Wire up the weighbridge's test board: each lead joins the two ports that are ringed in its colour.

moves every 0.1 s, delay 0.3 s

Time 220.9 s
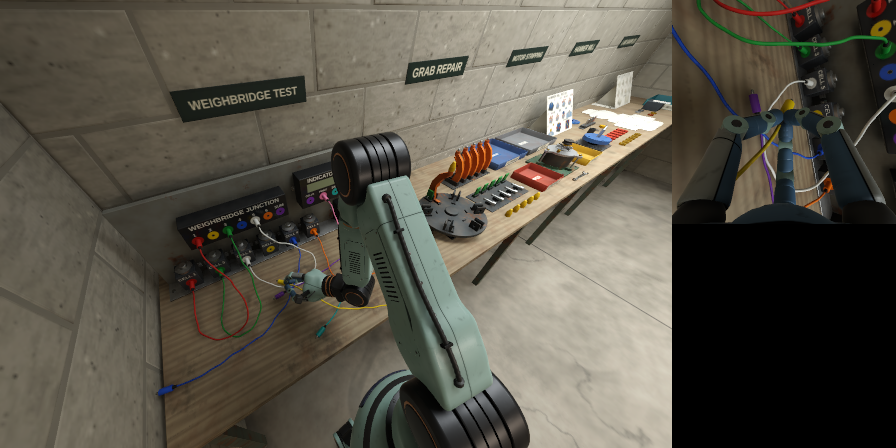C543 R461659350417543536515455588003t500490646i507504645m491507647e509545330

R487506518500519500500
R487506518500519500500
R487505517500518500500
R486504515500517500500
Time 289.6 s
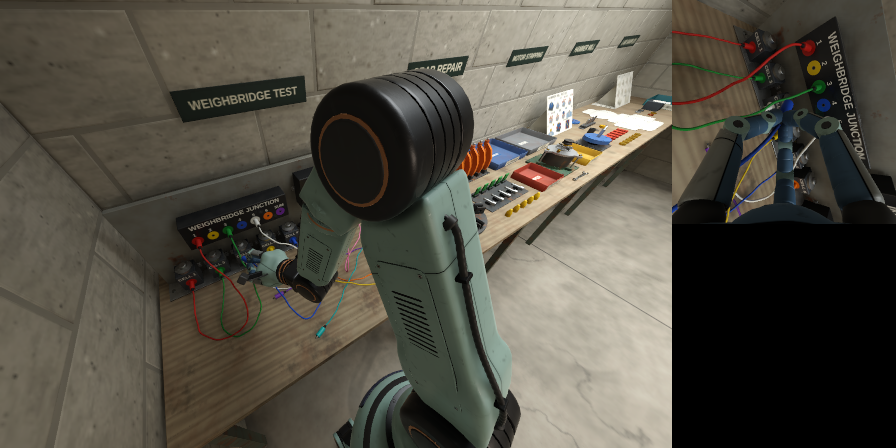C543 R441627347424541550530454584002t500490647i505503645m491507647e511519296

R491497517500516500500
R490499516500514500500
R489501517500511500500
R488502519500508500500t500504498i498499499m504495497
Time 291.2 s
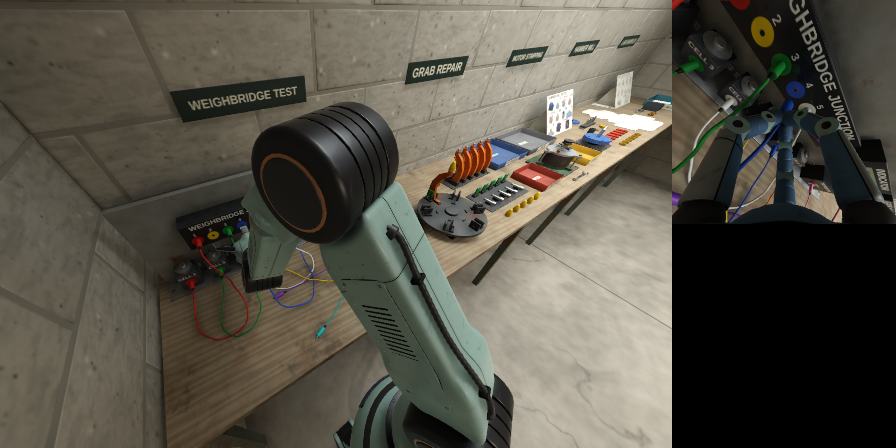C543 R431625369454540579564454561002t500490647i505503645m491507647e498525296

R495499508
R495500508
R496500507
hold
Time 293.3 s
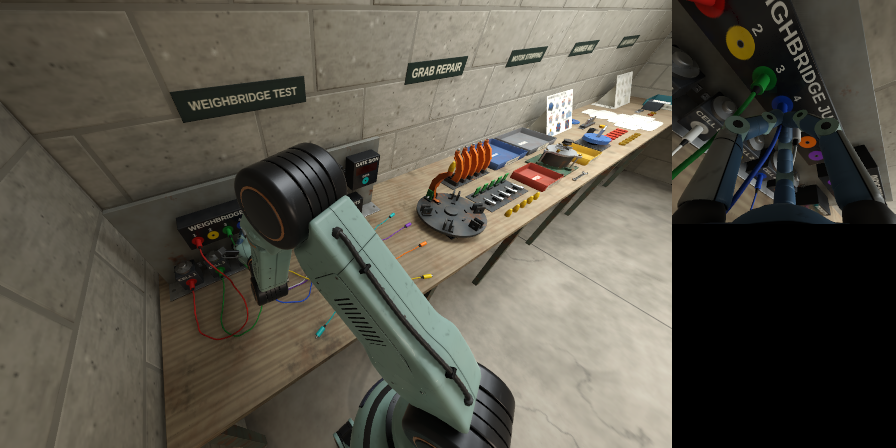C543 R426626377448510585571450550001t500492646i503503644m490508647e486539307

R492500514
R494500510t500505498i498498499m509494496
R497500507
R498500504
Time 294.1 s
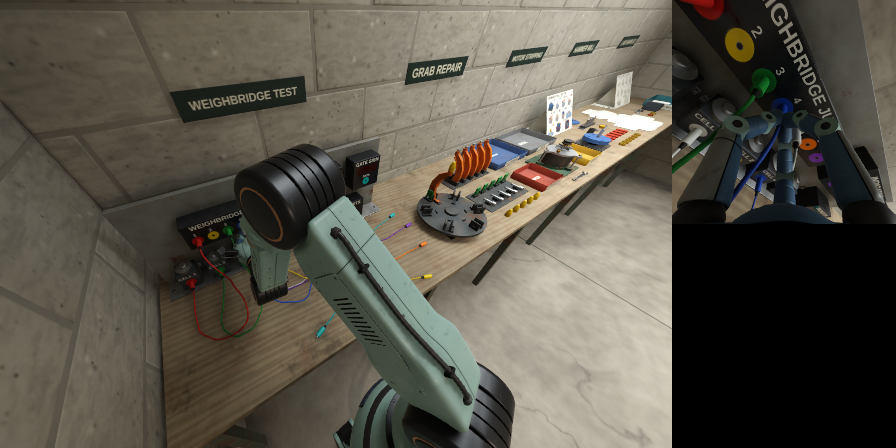C543 R427626376448510585571450550001t500491646i503503644m490507647e487539306

R501500499i498499499m509494495
Rt500505498i499500500m507495496
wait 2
Rt500502498i502501500m504496497
Rt500496499i508505502m498499499
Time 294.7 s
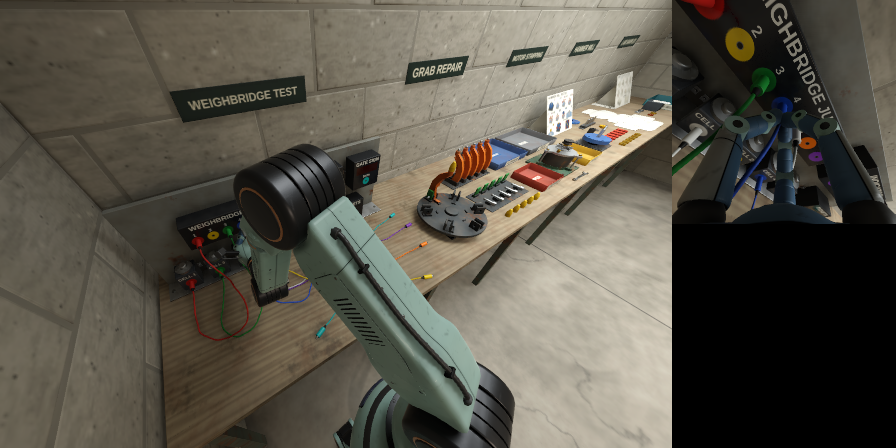C543 R427626375448509585571450550001t500490647i503502644m490507647e487539306

Rt500492500i512507503m494502500
Rt500492500i511506502
Rm495503500
Rm498501500
hold
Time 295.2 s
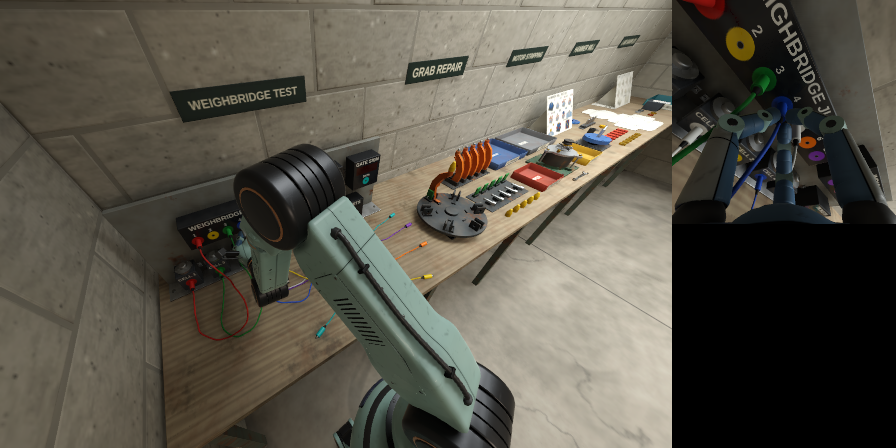C543 R427626375448509585571450550015t500484646i513508646m486508647e487539306

R500499499
R502493496
R505488492
R511486483498500499500
R516488474496500497500
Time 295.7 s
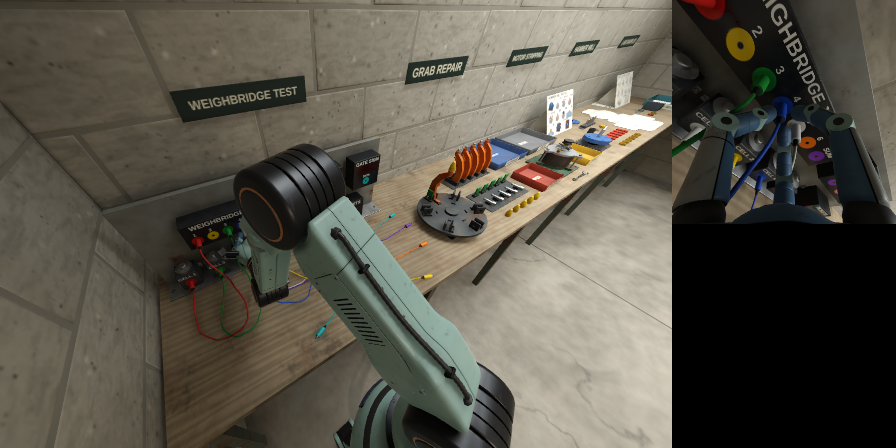C543 R427626375447509585571450550021t500481646i516509646m484509647e487538305

R521490465494500496500
R526493460492501495500
R530496466491506495500
R532499476492512496500
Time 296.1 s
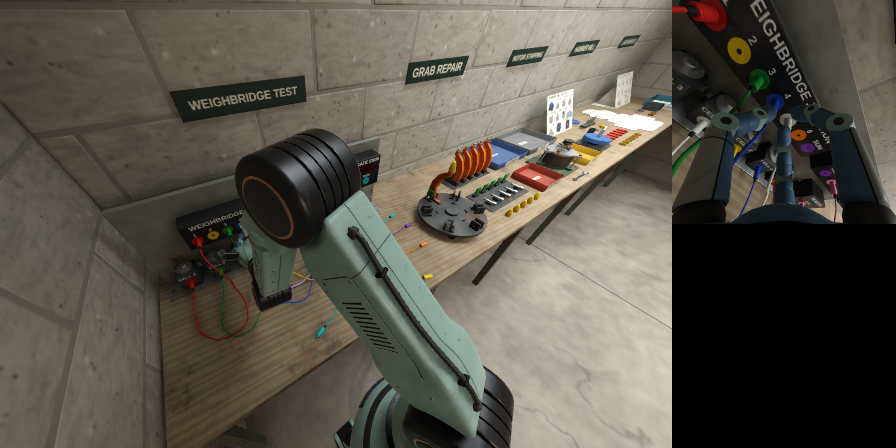C543 R432621368448512584570450551021t500481646i516509646m484509647e492531300

R531503486493517497500
R529505493493519497500
R529505497493519498500
R531506498494519498500
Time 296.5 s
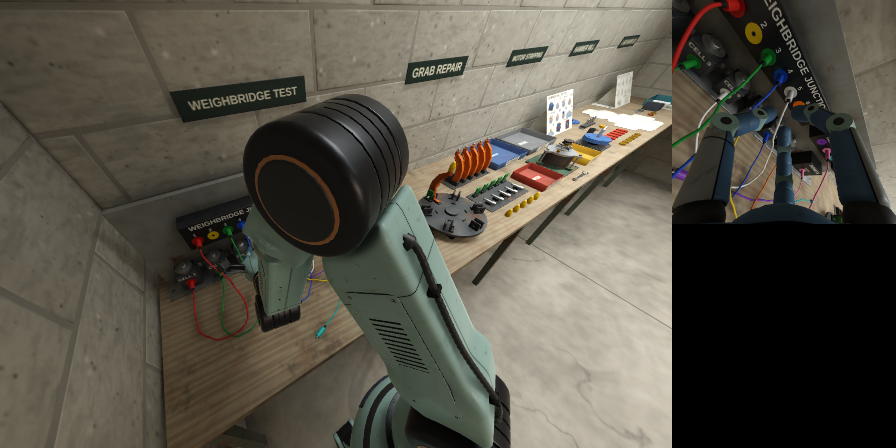C543 R444619354456525586571452551021t500481646i516509646m484509647e500521289

R533508499495519499500
R534509501495519500500
R537510504495520500500
R540512506496520500500
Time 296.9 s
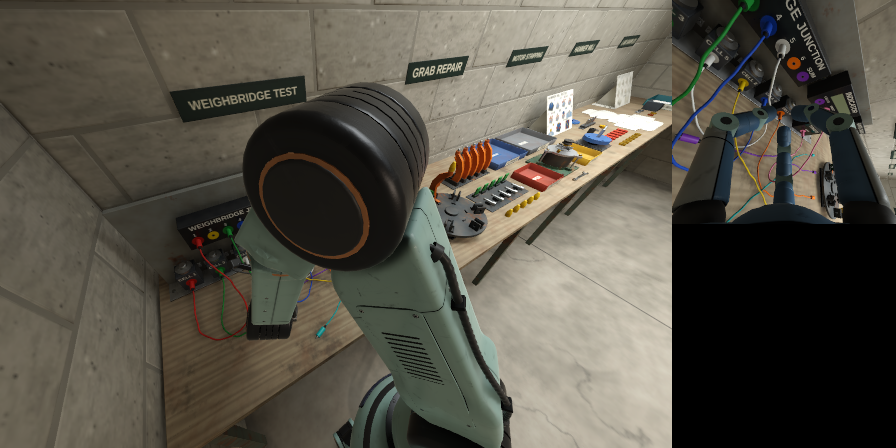C543 R458621352481535592581453534021t500481646i516509646m484509647e502519285

R544514508497520500500
R546515510497519500500
R548517512498519500500
R550518514499520500500
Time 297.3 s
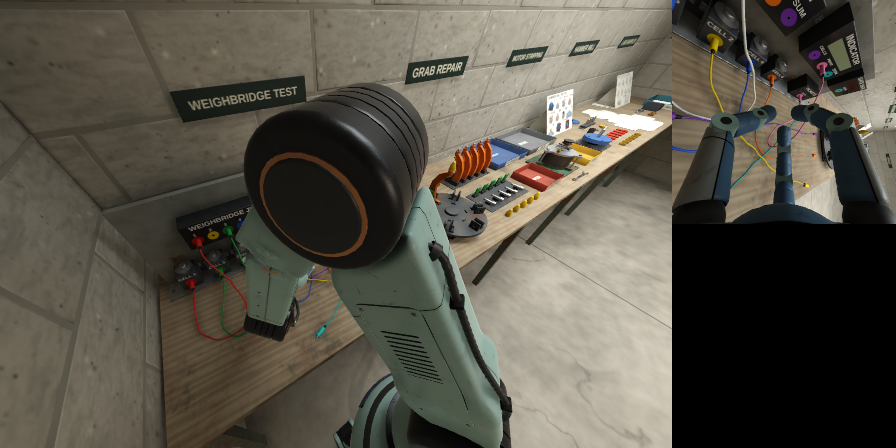C543 R478627354511541590589455510021t500481646i516509646m484509647e501520287

R550518514499519500500
R549517513498519500500
R550517512498519501500
R550517510499519501500
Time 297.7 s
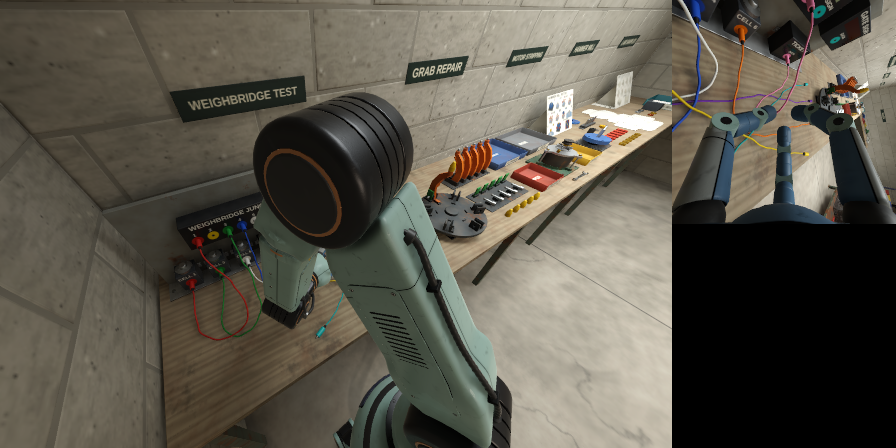C543 R497633358532544584589455489021t500481646i516509646m484509647e500523294

R551517508498519501500
R550517506498519502500
R550517504498519502500
R549517501498519502500
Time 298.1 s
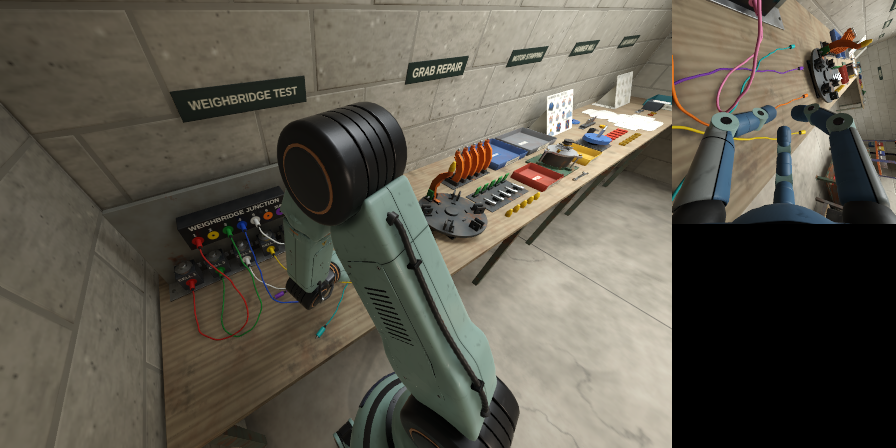C543 R519641363554546571583456466021t500481646i516509646m484509647e502527305

R548515499498519503500
R549515498498519504500
R547518497498519504500
R544521498498518503500
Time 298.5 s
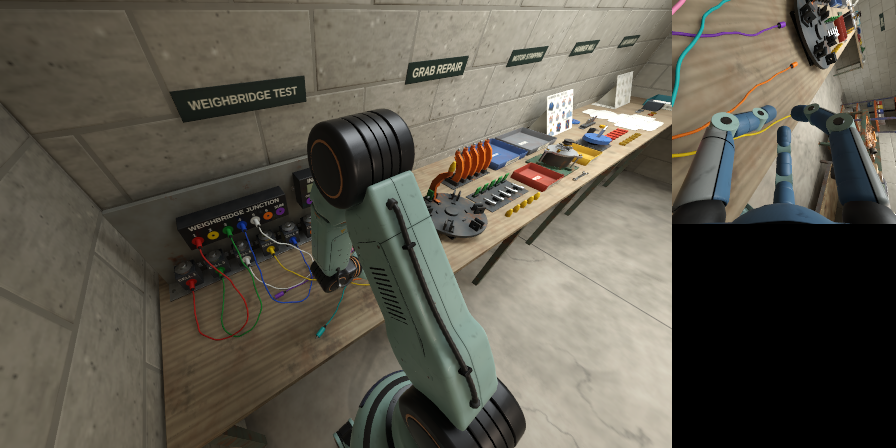C543 R544649364571550549570457443021t500481646i516509646m484509647e510533318

R537525499499515503500
R529526500499512502500
R519523501500509502500
R512519501500507501500
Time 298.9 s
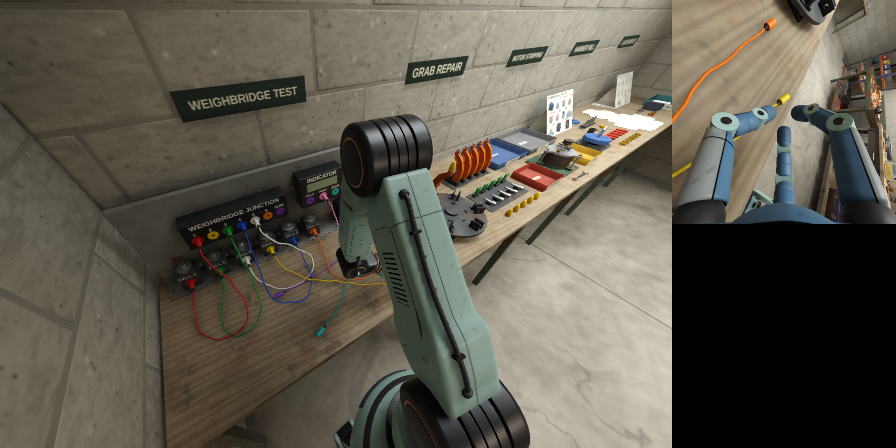C543 R564657363579555526554458427021t500481646i516509646m484509647e520539329

R506510500
hold
hold
R499500500
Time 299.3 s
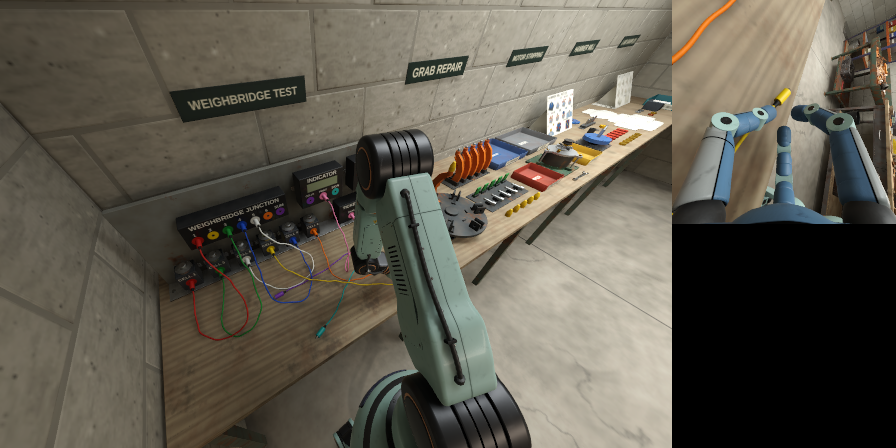C543 R572667362581557516545459421021t500481646i516509646m484509647e523546335

hold
hold
R499500501
hold
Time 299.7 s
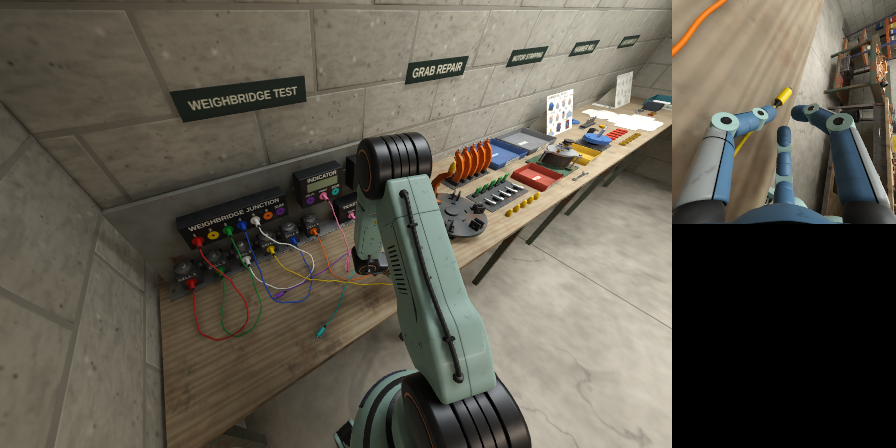C543 R572667362580557516545459421021t500481646i516509646m484509647e523546335

R500500500
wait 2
R505502502
R510504504500501500500
R514506505
